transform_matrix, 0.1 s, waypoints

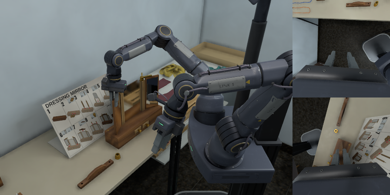R 541 -105 261, 4 16 -99, 96 -26 0, 10. L 347 321 376, 32 13 -94, -58 -76 -30, 38. Base. Camera 398 975 983, -1 -84 -54, -100 1 0
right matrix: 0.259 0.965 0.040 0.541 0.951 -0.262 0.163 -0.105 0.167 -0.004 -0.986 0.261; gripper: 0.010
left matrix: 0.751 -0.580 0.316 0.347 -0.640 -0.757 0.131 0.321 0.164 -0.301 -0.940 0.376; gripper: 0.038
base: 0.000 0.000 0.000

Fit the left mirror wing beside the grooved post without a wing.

right matrix: 0.260 0.965 0.040 0.541 0.950 -0.263 0.169 -0.105 0.173 -0.006 -0.985 0.261; gripper: 0.024
left matrix: 0.749 -0.581 0.319 0.348 -0.641 -0.757 0.126 0.321 0.168 -0.299 -0.939 0.376
base: 0.000 0.000 -0.001
